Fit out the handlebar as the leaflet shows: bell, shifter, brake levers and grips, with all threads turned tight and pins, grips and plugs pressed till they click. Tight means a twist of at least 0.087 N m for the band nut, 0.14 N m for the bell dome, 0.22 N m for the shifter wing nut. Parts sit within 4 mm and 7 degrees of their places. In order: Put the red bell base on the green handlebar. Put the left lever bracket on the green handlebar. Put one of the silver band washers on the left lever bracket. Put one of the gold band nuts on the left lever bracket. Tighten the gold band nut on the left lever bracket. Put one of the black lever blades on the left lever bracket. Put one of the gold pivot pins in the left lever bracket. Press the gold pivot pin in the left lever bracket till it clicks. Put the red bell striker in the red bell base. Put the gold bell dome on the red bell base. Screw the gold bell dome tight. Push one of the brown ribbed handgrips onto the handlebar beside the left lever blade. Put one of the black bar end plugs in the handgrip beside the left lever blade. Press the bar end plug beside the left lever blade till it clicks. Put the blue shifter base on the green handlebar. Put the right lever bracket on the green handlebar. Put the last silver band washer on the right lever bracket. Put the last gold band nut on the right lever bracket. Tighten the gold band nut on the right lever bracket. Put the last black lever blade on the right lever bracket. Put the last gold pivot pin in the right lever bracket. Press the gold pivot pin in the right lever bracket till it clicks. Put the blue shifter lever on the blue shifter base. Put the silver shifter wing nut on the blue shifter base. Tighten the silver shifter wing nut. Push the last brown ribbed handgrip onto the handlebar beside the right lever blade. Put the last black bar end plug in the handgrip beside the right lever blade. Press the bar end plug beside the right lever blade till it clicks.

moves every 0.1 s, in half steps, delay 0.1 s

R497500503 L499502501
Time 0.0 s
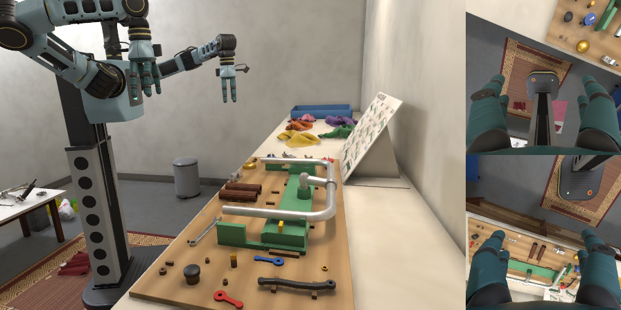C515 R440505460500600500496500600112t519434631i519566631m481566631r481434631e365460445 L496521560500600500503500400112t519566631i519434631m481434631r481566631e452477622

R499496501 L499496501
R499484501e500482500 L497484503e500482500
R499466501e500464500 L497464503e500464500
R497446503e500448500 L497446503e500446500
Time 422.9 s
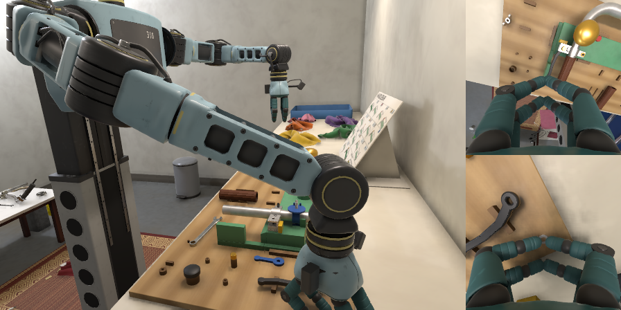C515 R527588333498600498566500425004t519490609i519510609m481507608r481494608e461498347 L541538510500600500494500400000t519507628i519498626m481496627r481506627e485477564

R496468517500514500500 Lt500491495i500512492m500513492r500486492
R494448535499528499500 Lt500497499i500504498m500504498r500495498
R493430552499546499500e482452465 Lt500503502i500494503m500495502r500504502
R493412569499560499500 Lt500503502r500505502
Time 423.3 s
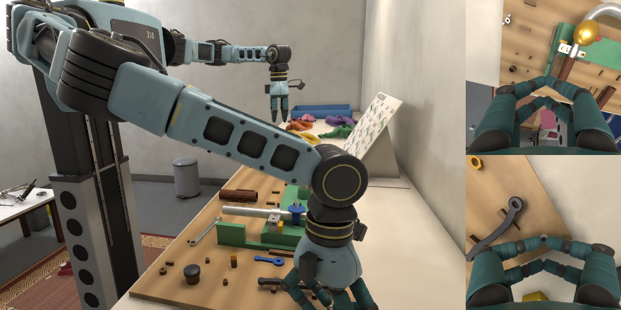C515 R527583335498600498561500421004t519491609i519511609m481507608r481494608e460495344 L541538510500600500494500400000t519508629i519497626m481495627r481506627e485477564

R491402582501572499500
R489402589501580499500 Lt500492496i500511494m500512494r500488494
R489408594503584500500 Lt500479488i500528481m500528481r500471481
R490426599501590501500 Lt500474481i500535469m500535470r500464470
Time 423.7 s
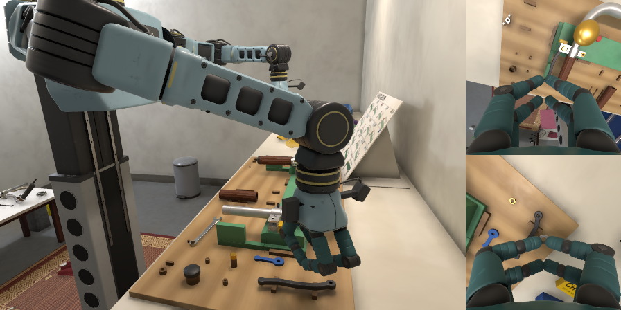C515 R527569346499600498530498404004t519491609i519511609m481507608r481494608e457486339 L541538510500600500494500400000t519509630i519494628m481494628r481508628e485477564

R491446603501594501500 Lt500480486i500528477m500529477r500471477
R491470609501598501500 Lt500486491i500520485m500521485r500478485
R489484610500600500500 Lt500492496i500512492m500513492r500487492
R489496613501602499500 Lt500498500i500503499m500504498r500496498
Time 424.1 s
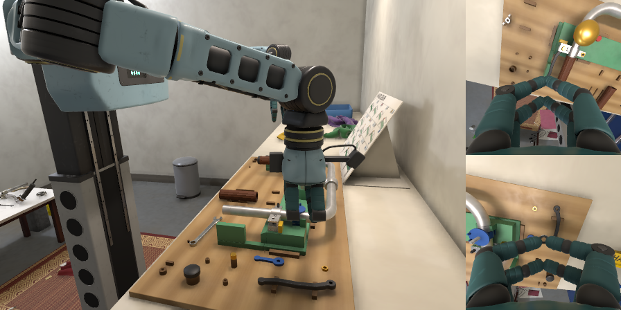C515 R525559362499600499480499402004t519491609i519511609m481507608r481494608e457481339 L541538510500600500494500400000t519507628i519498626m481496626r481506627e485477564

R489498613501602499500 Lt500504502i500494503m500494502r500505502
R489500613503604500500 Lt500504502i500494503
R489500613503604500500 Lm500496502
R491504611501602501500e533504533 Lt500491496i500511494m500512494r500488494
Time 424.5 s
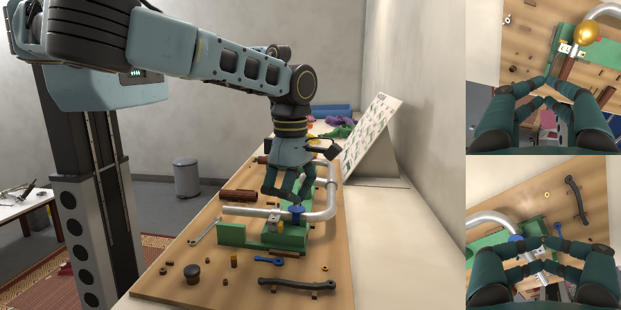C515 R524558379499600501431500428004t519491609i519511609m481507608r481494608e462482342 L541538510500600500494500400001t519511630i519494628m481492628r481509628e485477564

R491510609501600501500e532506535 Lt500479488i500528481m500529481r500471481
R493526602501592501500e528518537 Lt500473481i500536469m500535470r500464470
R493542590503584500500e525526537 Lt500479487i500529478m500528478r500471478
R494550571503566500500e517532530 Lt500485492i500521486m500521486r500479486
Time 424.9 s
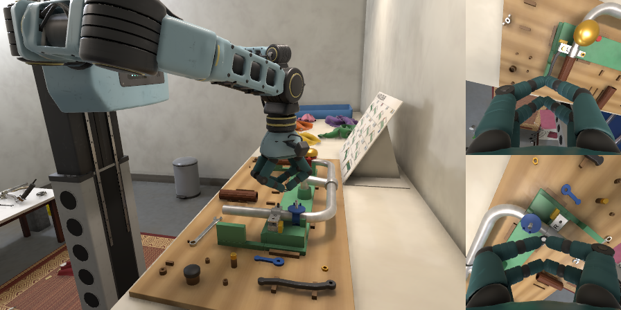C515 R522560396499600502403500474004t519491609i519511609m481507608r481494608e468484349 L541538510500600500494500400000t519507628i519497626m481496626r481506627e485477564

R495550551503546500500 Lt500492496i500513492m500512492r500487492
R496536531501528501500 Lt500498499i500504498m500503498r500496498
Lt500504502i500494502m500494502r500506502
Lr500505502
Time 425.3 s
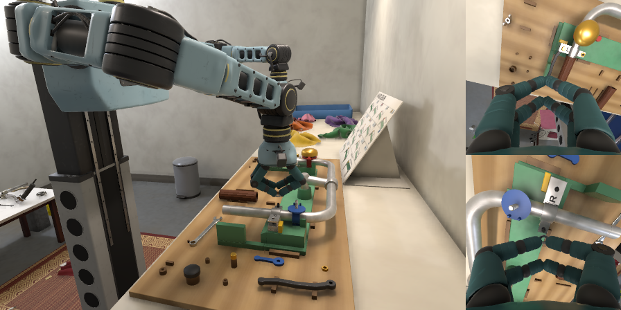C515 R522567406500600503400499504004t519491609i519511609m481507608r481494608e471488354 L541538510500600500494500400000t519508628i519497626m481495627r481506627e485477564

Li500496502m500496502
Lt500492497i500511495m500512495r500488495
Lt500479488i500528481m500529481r500471481
Lt500474482i500535470m500537470r500463470
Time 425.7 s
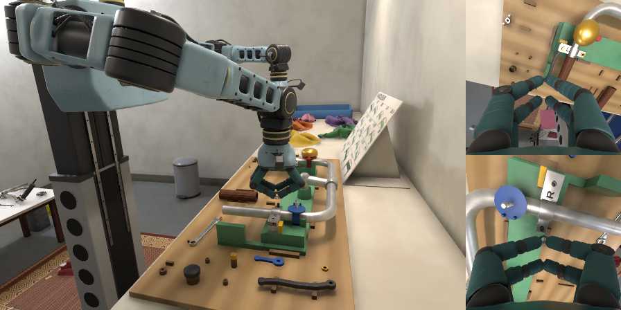C515 R522568406499600504400499507004t519491609i519511609m481507608r481494608e471489355 L541538510500600500494500400000t519509629i519494627m481493628r481508628e485477564

Lt500480486i500528477m500529477r500471477
Lt500486491i500520486m500521485r500478485
R501502501 Lt500492496i500512493m500513492r500486492
Lt500498500i500503499m500504498r500495498
Lt500504502i500494503m500495502r500505502
Lt500504502i500494503
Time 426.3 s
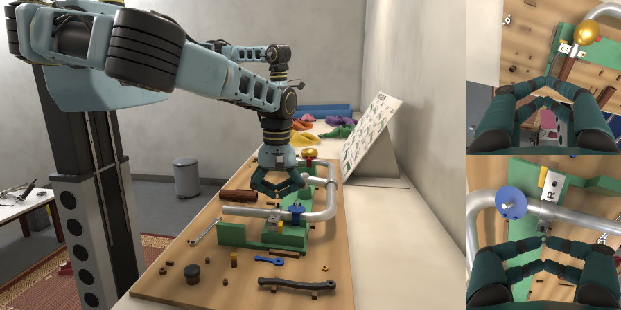C515 R522568406499600504400499507004t519491609i519511609m481507608r481494608e471489355 L541538510500600500494500400000t519508628i519497626m481495627r481506627e485477564

hold
Lt500491496i500511494m500512494r500488494
Lt500479488i500528481m500528481r500471481
Lt500473481i500536469m500535470r500464470
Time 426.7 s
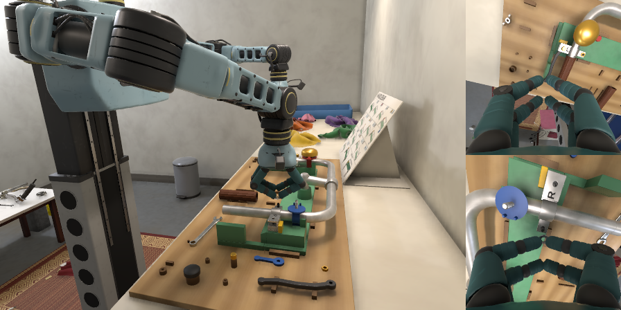C515 R522568406499600504400499507004t519491609i519511609m481507608r481494608e471489355 L541538510500600500494500400000t519510629i519494627m481494627r481508628e485477564

Lt500479487i500528478m500529478r500471478
Lt500485492i500521486m500521486r500479486
Lt500491496i500512493m500513492r500487492
Lt500498499i500504498m500504498r500496498
Lt500504502i500494503m500494503r500505502
Lr500505502
Lm500496502
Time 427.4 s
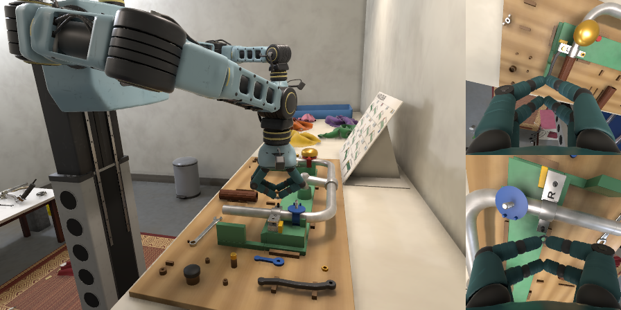C515 R522568406499600504400499507004t519491609i519511609m481507608r481494608e471489355 L541538510500600500494500400000t519510629i519495627m481493628r481509628e485477564

Lt500491496i500511494m500512494r500488494
R499502501 Lt500479488i500528480m500529480r500471481
R499502499 Lt500474482i500535469m500536469r500463470
R499504496 Lt500481488i500527479m500528479r500472480
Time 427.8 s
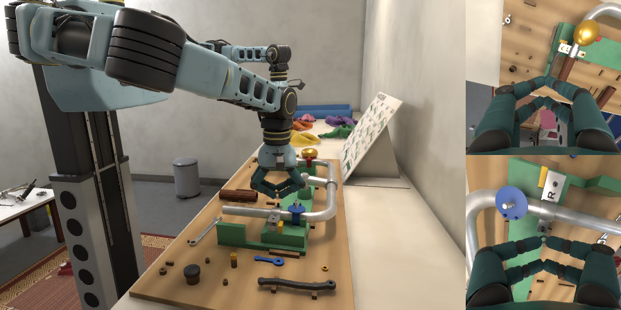C515 R522568406499600504400499507004t519491609i519511609m481507608r481494608e471489355 L541538510500600500494500400000t519507628i519497626m481496627r481506627e485477564

R500506492 Lt500487492i500519487m500520486r500480487
R502508490499500499500 Lt500494497i500511494m500512493r500489494
R502508490 Lt500499500i500502499m500503499r500498499
R500510494 Lt500504502i500494503m500496502r500505502
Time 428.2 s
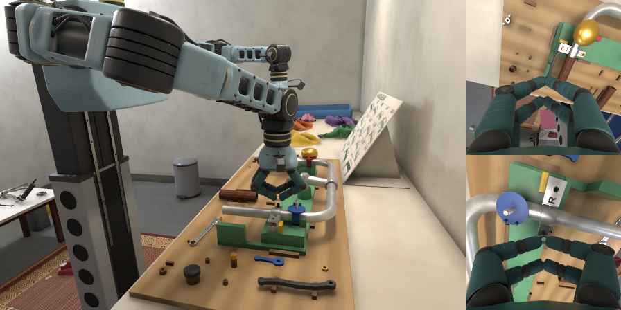C515 R522569404500600503400499507004t519491609i519511609m481507608r481494608e471489354 L541538510500600500494500400000t519508628i519497626m481495627r481506627e485477564

R500510497 Lt500504502m500496502
R500510500
R500510503 Lt500489495i500515492m500515492r500485492
R500512503 Lt500477486i500531478m500531478r500469479
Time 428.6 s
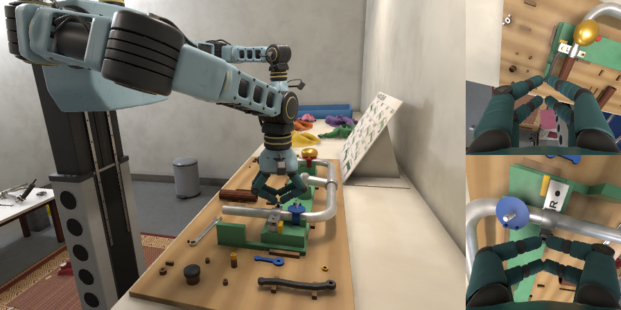C515 R522570404500600503400500507004t519491609i519511609m481507608r481494608e470490354 L541538510500600500494500400003t519511630i519492628m481492629r481510628e485477564

R500512503t500502499i500494496 Lt500474482i500535470m500534470r500465471
R499510501 Lt500481487i500526479m500527478r500473479
Lt500487493i500518487m500519486r500480487
Lt500493497i500510494m500511493r500489494
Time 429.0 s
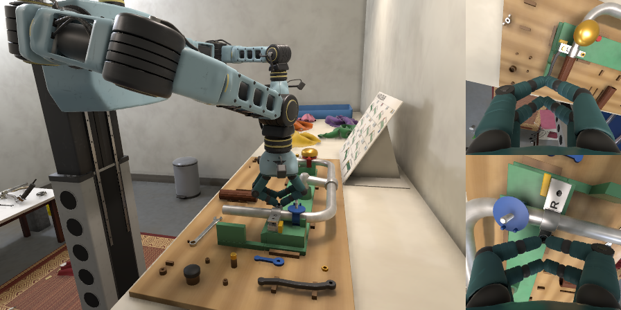C515 R522572404500600503400500507004t519490610i519510609m481507608r481494608e470490355 L541538510500600500494500400000t519507628i519498626m481496627r481506627e485477564

Lt500499500i500501499m500502499r500498499
Lt500505502i500494502m500495502r500506502
Li500495502r500505502
R500502503 Lt500503501i500496502
